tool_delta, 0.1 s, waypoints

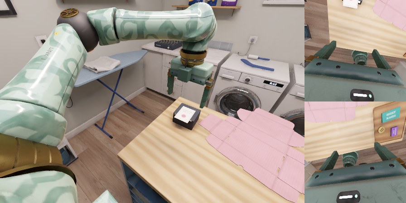R 430 256 98, 0 100 1, 77 0 -64, 110. L 112 256 364, 1 100 0, 77 -1 -64, 110. Base. Head 40 37. Camera 568, 0 60 80, 100 0 0

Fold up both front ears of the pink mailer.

R499498500500501499500 L500499500500500500500 B527443521
